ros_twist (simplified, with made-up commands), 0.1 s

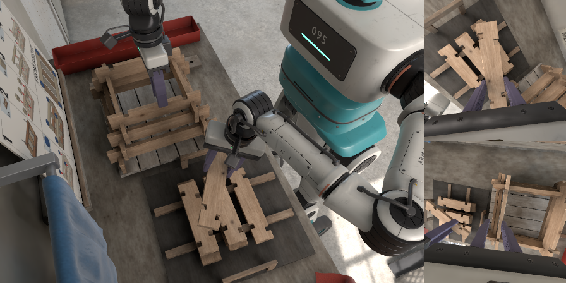R 490 -144 1044, 2 12 -99, -14 -98 -12, 34. L 438 64 948, 19 -15 -97, 77 -59 24, 49. Base. Camera 658 411 1709, -27 -47 -84, -87 49 1

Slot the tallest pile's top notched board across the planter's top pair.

right_twist: {linear: {x: -0.066, y: 0.085, z: 0.027}, angular: {x: 0.65, y: -0.14, z: -0.01}}
right_gripper: {position: 0.034}
left_twist: {linear: {x: -0.025, y: -0.077, z: 0.083}, angular: {x: -0.37, y: -0.37, z: -1.02}}
left_gripper: {position: 0.039}
cmd_vel: {linear: {x: 0.000, y: 0.000}, angular: {z: 0.00}}
